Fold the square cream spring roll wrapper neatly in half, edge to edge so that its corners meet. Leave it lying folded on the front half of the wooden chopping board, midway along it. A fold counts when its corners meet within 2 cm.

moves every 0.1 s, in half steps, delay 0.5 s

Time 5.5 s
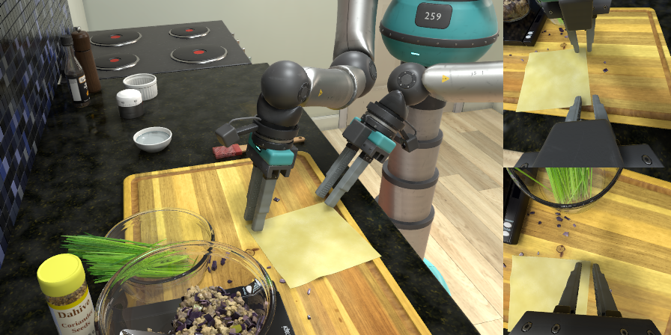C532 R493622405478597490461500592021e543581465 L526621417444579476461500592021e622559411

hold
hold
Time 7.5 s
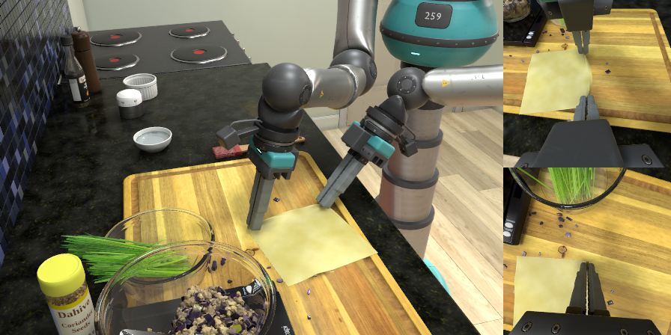C532 R494622404478597490460500592002e543580464 L525622416443578476461500592002e622560411

R506452485496494508500 L507452487520502509500
R509462480496494508500 L509464480520502509500e533474494
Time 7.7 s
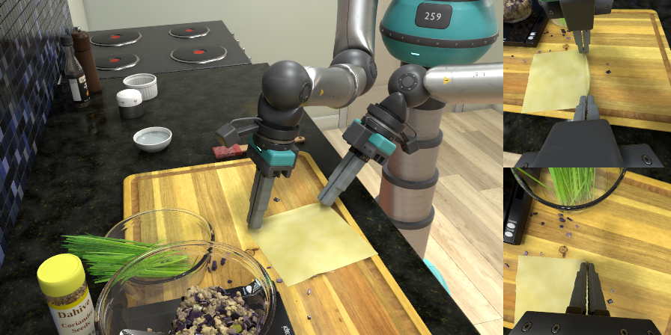C532 R494620404478597490460500592002e543580464 L526620416443579476461499592002e622559411

R511478473496494508500 L511478473519500508500
R512490467498496507500 L513490469518500506500
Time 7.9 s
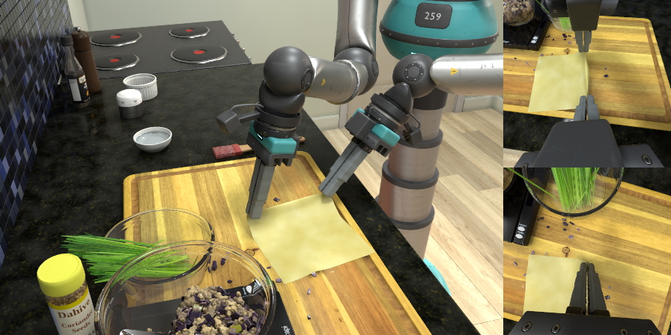C532 R494614403476596489459500591002e543579463 L526614416442579480461494592002e624557410

R508498478498498504500 L508498478511500504500
hold
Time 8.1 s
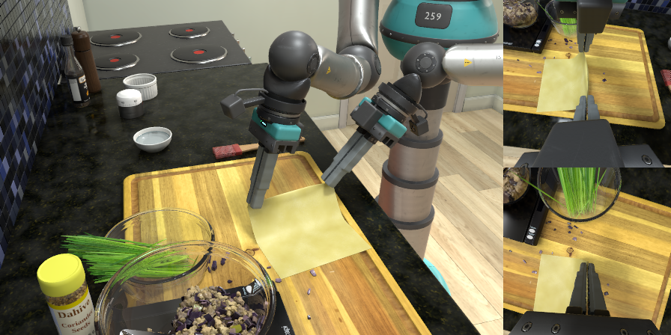C532 R494609402473596487457500590002e544577462 L526609414439578486461486591002e627554409

hold
hold
